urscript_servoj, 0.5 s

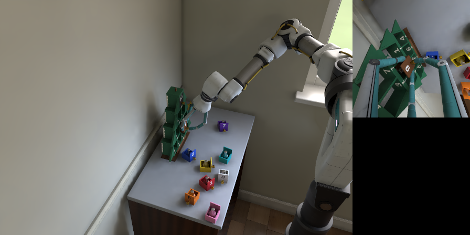R joints 87 62 -120 116 47 -50 -48, 587 -294 920, 40 3 -92, -49 85 -19, 36, tips 0 -26 200, 13 8 198, -25 18 202. Torso joints 481. Base. Camera 210 759 1912, 29 -71 -64, -93 -37 -1
servoj([1.5125, 1.0784, -2.0946, 2.0269, 0.8147, -0.8789, -0.8405])
rq_move(203)
set_thumb([0.000, -0.026, 0.200])
set_index([0.013, 0.008, 0.198])
set_middle([-0.025, 0.018, 0.202])
set_torso([0.481])
set_base([0.000, 0.000, 0.0000])

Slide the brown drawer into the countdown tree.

servoj([1.5104, 1.0734, -2.0925, 2.0192, 0.8154, -0.8763, -0.8409])
rq_move(181)
set_thumb([0.000, -0.041, 0.200])
set_index([0.012, 0.006, 0.201])
set_middle([-0.035, 0.024, 0.202])
set_base([0.000, 0.000, 0.0002])
